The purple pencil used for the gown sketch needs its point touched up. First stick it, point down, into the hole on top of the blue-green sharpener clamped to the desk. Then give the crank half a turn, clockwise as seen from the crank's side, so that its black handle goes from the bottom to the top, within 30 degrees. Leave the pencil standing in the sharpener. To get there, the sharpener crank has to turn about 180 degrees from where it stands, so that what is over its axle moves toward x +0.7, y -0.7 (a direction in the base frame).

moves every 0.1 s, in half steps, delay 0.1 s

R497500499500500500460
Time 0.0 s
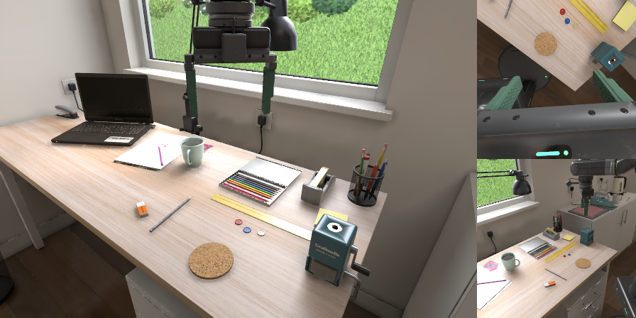C527 R498533359500600500599500517110e434452295

R494502505500500500460
R489506514502500499460
R481516530503498501460
R471526544504498503460
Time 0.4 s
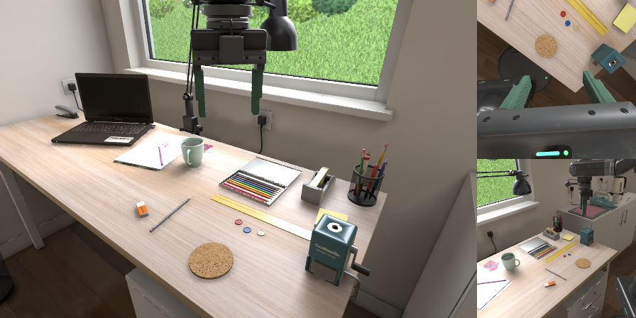C527 R496535362500600501598500517062e435452296

R462536562505498502468
R452544578507496501500
R444552589510496502500
R440554595510498502500
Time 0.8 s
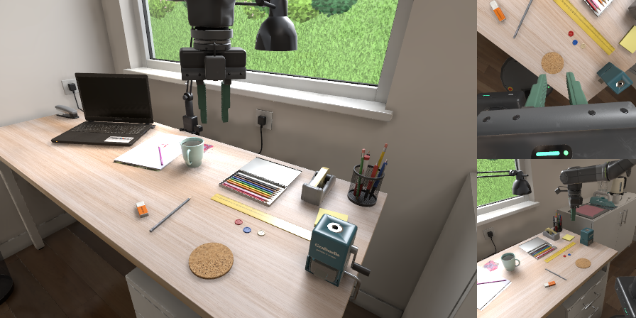C527 R486544379498600506598500520030e436454305

R439554598510496502500
R439554598510496502500
R441554597510496502500
R441554597511496504500
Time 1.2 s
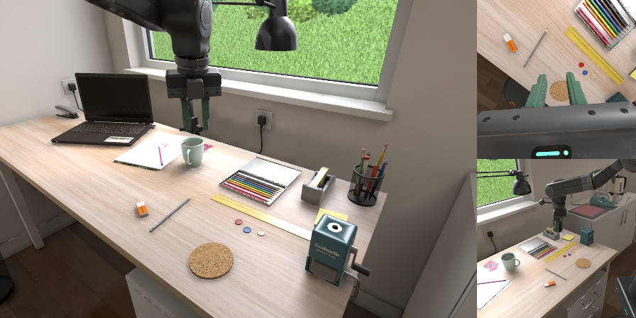C527 R475555398497599511598500522030e436458316

R441554597511496504500
R441554597510496502500
R441554597510496502500
R441554597511496504500
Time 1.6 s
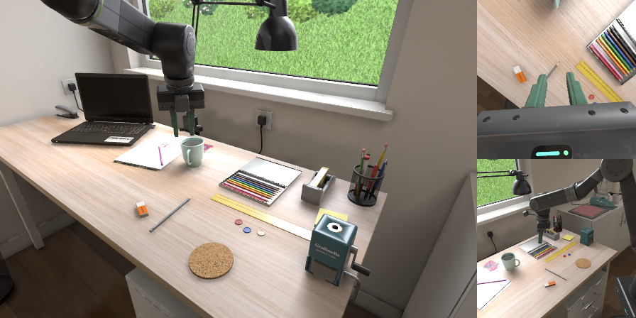C527 R462568420495598517597500525030e434465332

R441554597511496504500
R441552597511496504500
R441552597510496502500
R440554595510496502500
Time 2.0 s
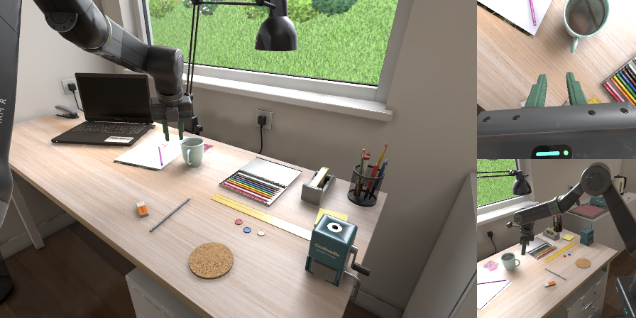C527 R450580441492597523596501528030e431476348

R442552594513498503500
R446550592511498504500
R452542582510496502500
R460536567
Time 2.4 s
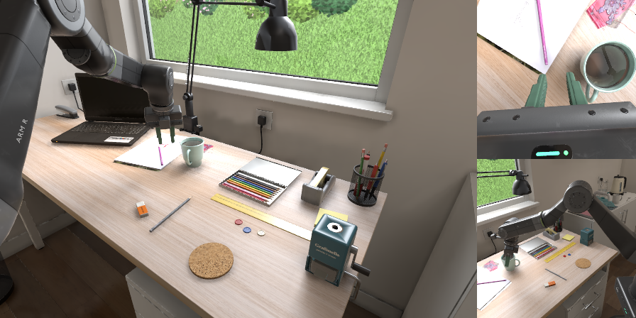C527 R437592462490595529595501530030e426490363

R471524548507498501500
R482516531
R490506516
hold
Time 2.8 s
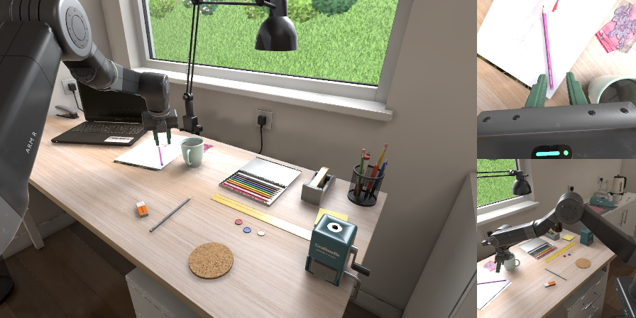C527 R432597472490594532595500531030e423501371

hold
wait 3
R499496498
hold
hold
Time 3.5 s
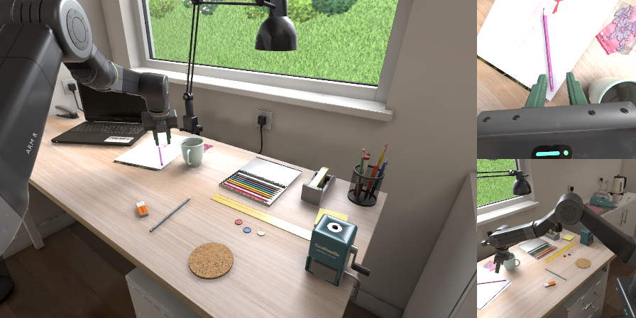C527 R432597472490594532595500531030e423501371

R499500498
R492512502
R485528505
R477548516500498500500
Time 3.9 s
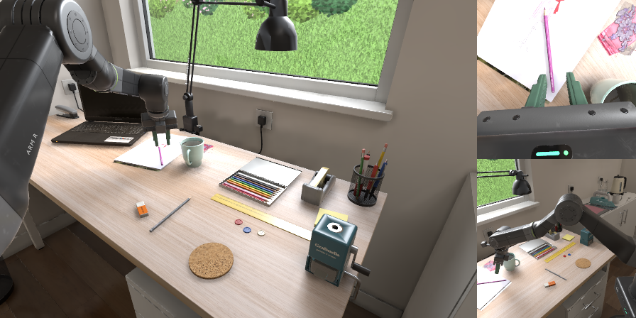C527 R430600473490594532595500531030e422503372

R474560524
R478558522
R487544518
R496524509
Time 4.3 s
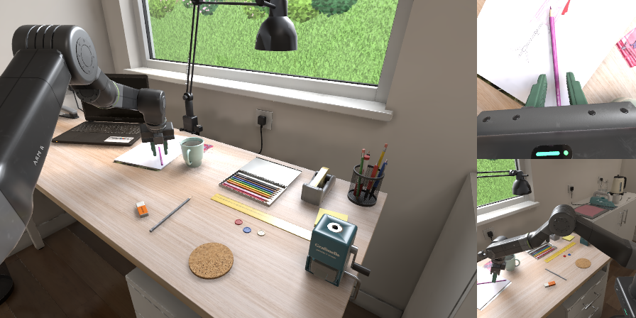C527 R426612478489594532595500532030e419514378

R498512501
R499502498
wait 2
R499500498500500500490
R499500498500500500490
R499500498500500500490
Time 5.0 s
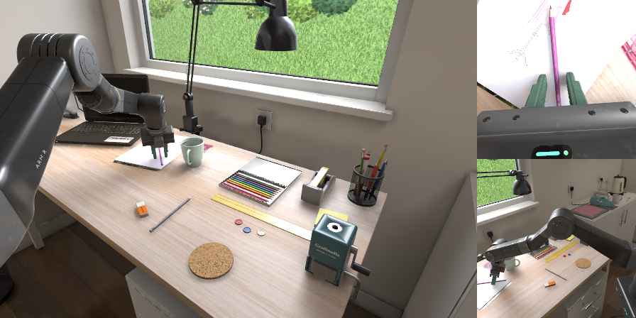C527 R425614478489594532595500532030e419515378

hold
hold
R501500497500500500490
R501500497500500500490
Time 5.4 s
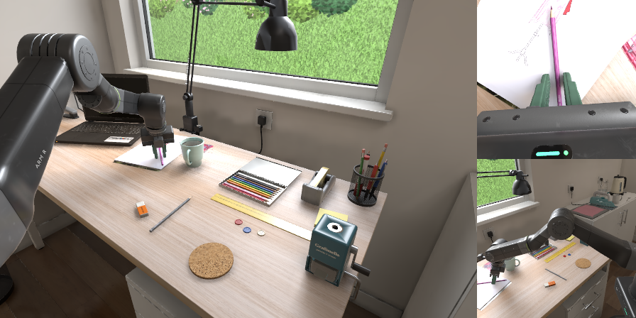C527 R425614478489594532595500532020e419515378

R502500499500500500490
hold
R499500498
R499500498502500499494
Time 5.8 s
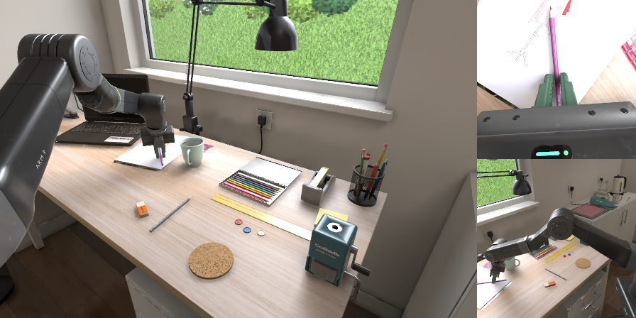C527 R426614478489594532595500532010e419515378

R499500498502500499495
R499500498500500500500
hold
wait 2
R502492495
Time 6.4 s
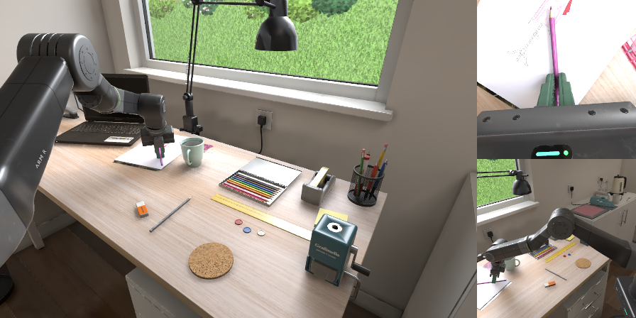C527 R425614478489594532595500532006e419515378

R504480489
R506458486499500498500
R508438480
R512420476496498497500
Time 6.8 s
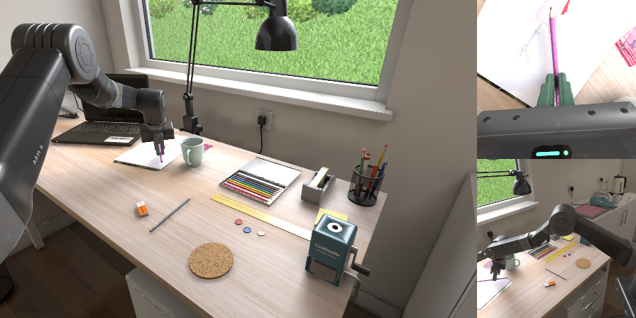C527 R426608476490594532595499532006e420511376

R517402471493498495500
R523398466488498495500
R531402460486498494500
R545418446484496490500
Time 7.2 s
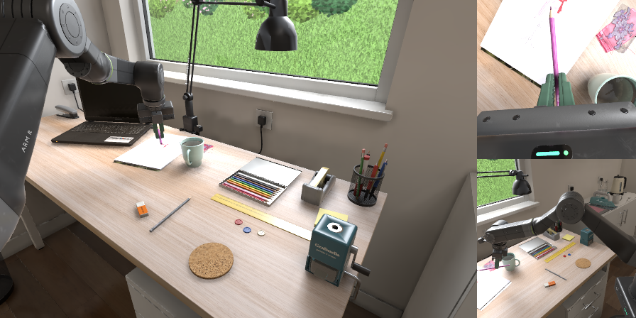C527 R431588470492596526594498534006e421499369

R556434434480496488500
R569454418475496486500
R577470408470494484500
R584476404469494482500
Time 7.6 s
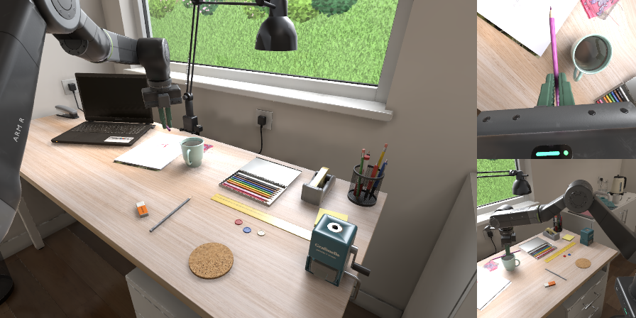C527 R444575454501600510593495537006e425489362

R585478401469494482500
R586478399469494482500
R586478399469494482500
R586478399469494482500
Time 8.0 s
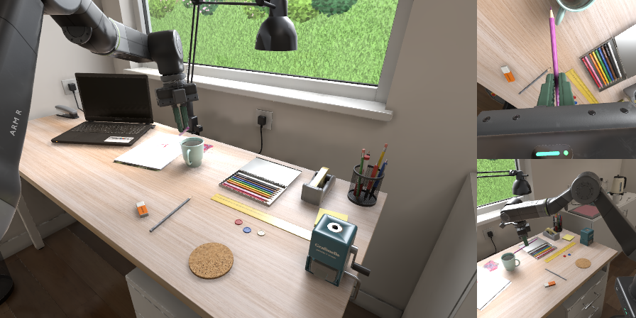C527 R462570433514598487590493543006e430483356

R586478399469494482500
R587476401469494482500
R587476401470494481500
R585476401470494481500
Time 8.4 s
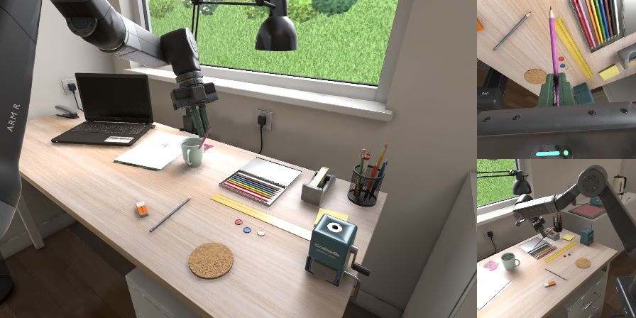C527 R481565411526591467587493549006e435478351

R585474401469494482500
R584476404469494482500
R580476406470494481500
R570478418474494484500
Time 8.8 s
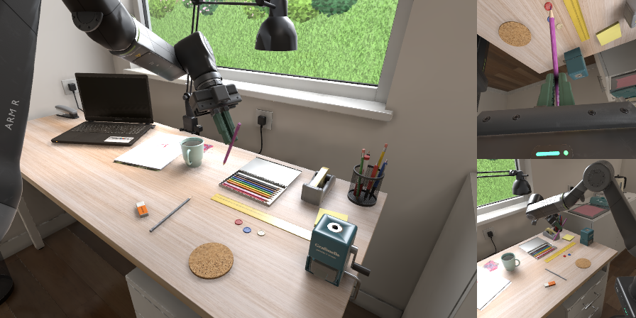C527 R499560390539577449584493554006e441475345

R556482434479496488500
R539486453484498490500
R523490470490498494500
R510494484
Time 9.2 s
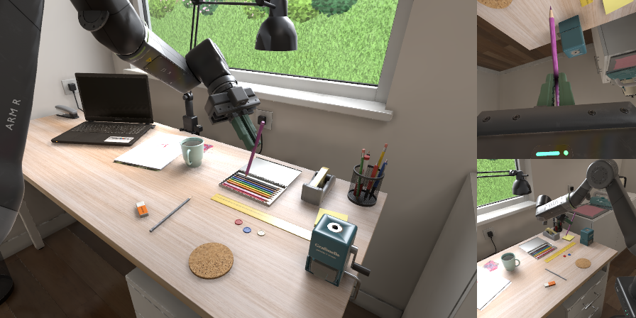C527 R511557377546565440582495558006e445473342

R501498493499500498500
hold
hold
R499498498
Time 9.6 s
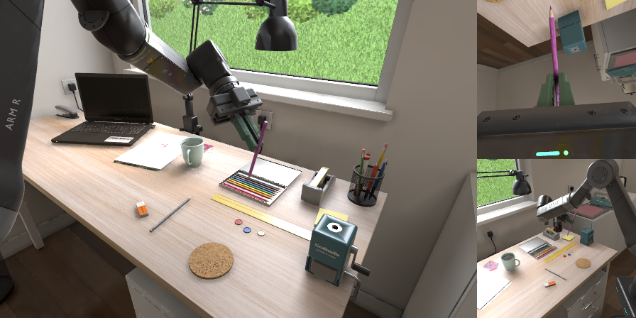C527 R511556376547565440582495558006e446473342

hold
R505498493499500498500
R519498484496498497500
R541498470490498494500
R567498455484496490500
R586500443479496488500
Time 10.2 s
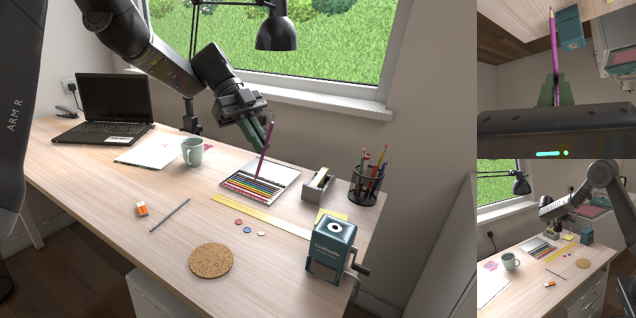C527 R518556372550560437581495559006e450474342

R599500434478496487500
R599500434477494485500
R594502437478494487500
R575508449481496489500
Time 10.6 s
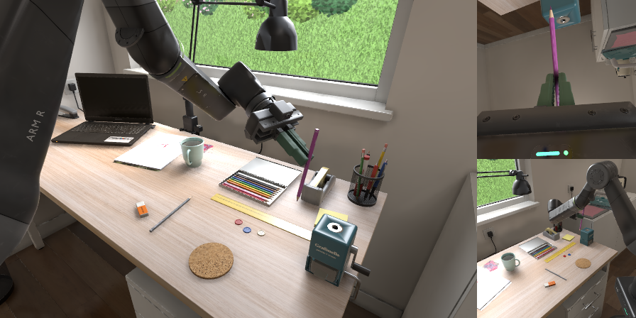C527 R539557358557543430578498562006e462479341

R552516465487496491500
R529526481
R511530490
R501534497499500498500
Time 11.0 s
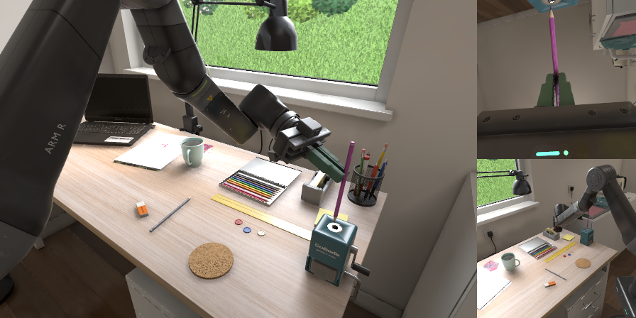C527 R549561352560535428577500564006e468482342

R497534499
R497532499
R499528498
R499522498
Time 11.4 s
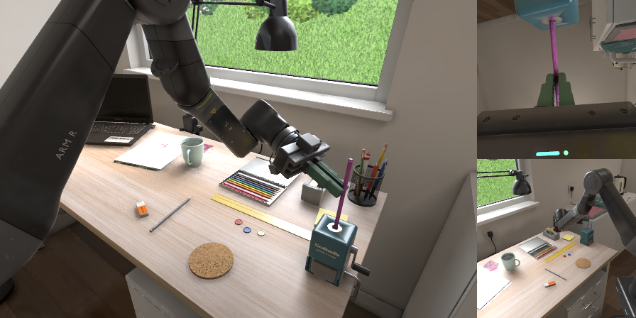C527 R549569352560534428577500564006e471487345

R499516498
R497508499
hold
hold
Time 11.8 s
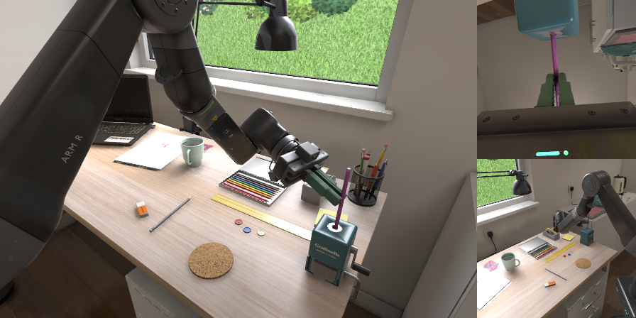C527 R549572352560534428577500564006e471488346

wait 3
R498498496
hold
hold
R497498499
hold
R499498498500500500532
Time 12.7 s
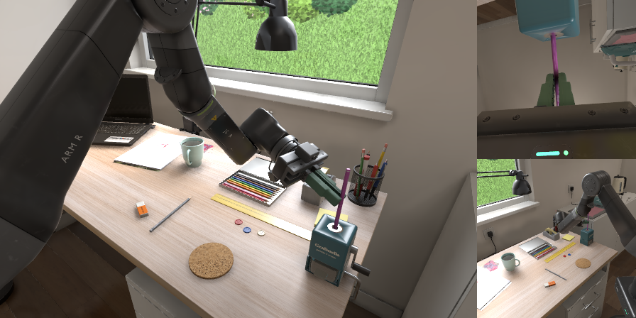C527 R549572352560534428577500564006e471488346

hold
hold
hold
hold
hold
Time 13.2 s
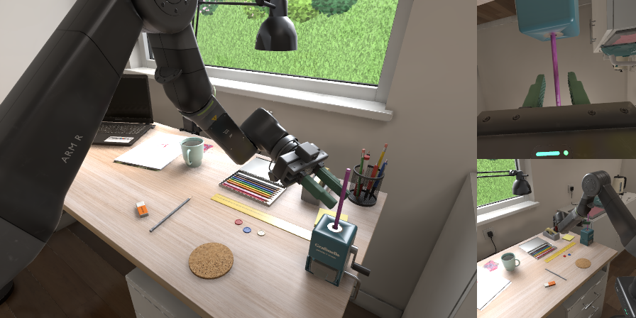C527 R549572352560534428577500564038e471488346

R496498500
R491498509501500502500
R488498521504498504500
R494494532513498512500
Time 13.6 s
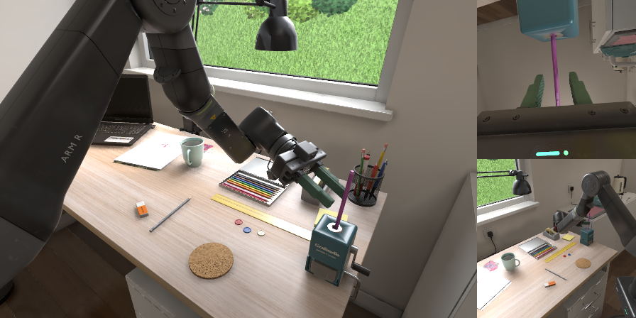C527 R548572353560535428577500564038e471488347

R505488538519498520500
R530480532525496528500
R555472520531494536500
R576466504539492541500
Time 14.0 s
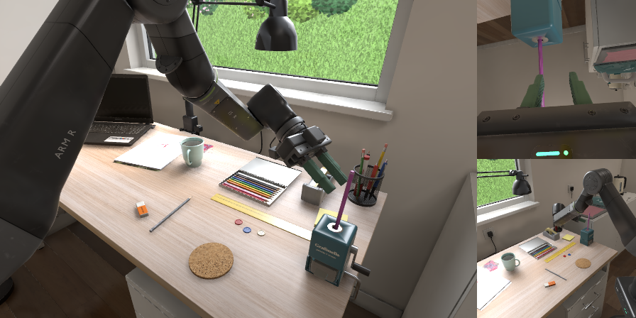C527 R554569361552560439575504567038e471484342

R585468495542490544500
R572490484542492544500
R549516473542492544500
R523550461542490544500
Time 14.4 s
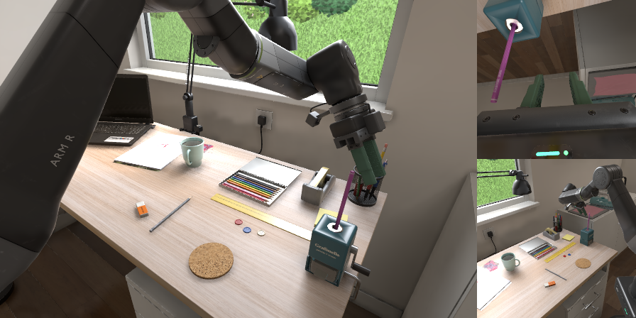C527 R569566359533586462570506572038e478483334

R501576453543492546500
R487594448543492546500
R482600446542492544500
R479600450539492541500
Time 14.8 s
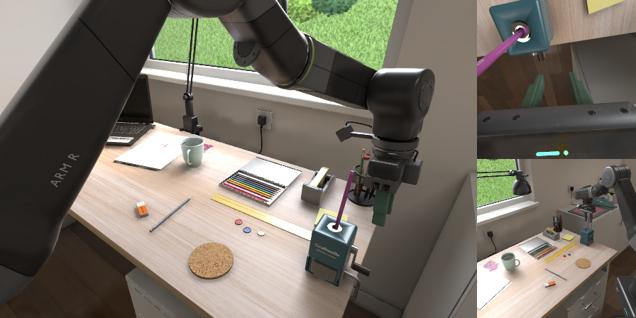C527 R569587347498600497562503578038e492486321

R479594459534494537500
R479584472525496528500
R481572485516496519500
R482554496510498511500
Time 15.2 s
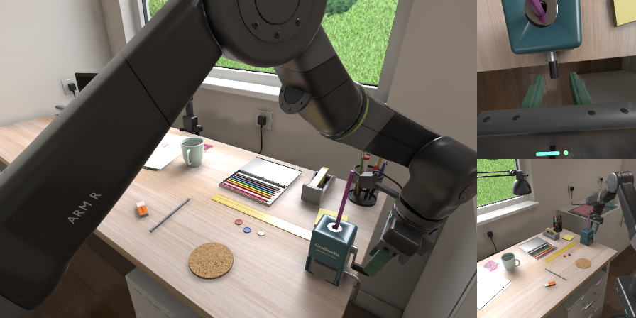C527 R565606341477596517559500581038e504495315

R487538502
R493522504500500500500
R495512503
hold
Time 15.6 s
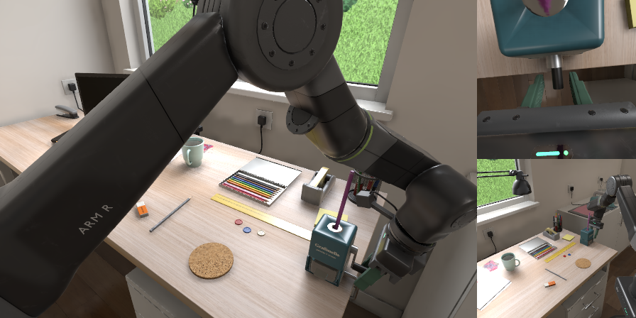C527 R563612341475595518559500581038e506498316

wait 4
R498500501
hold
hold
hold
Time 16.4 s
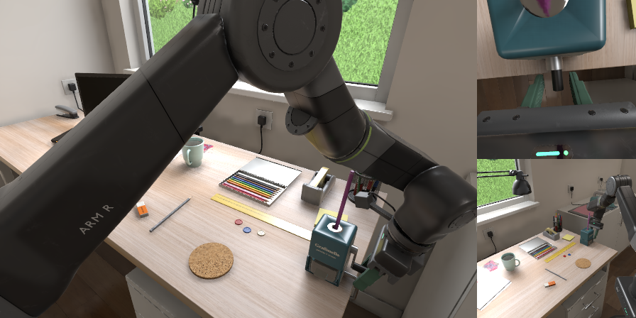C527 R563612342475595518559500581038e506498316

R498498501500500500474
hold
hold
hold
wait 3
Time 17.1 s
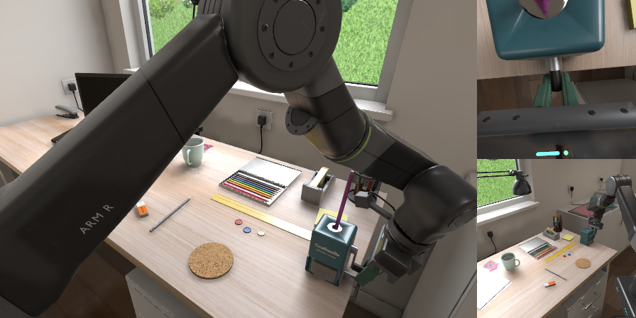C527 R563612342475595518559500581015e506498316

hold
R498498496500500500497
R494498492
R490494485
R486492480
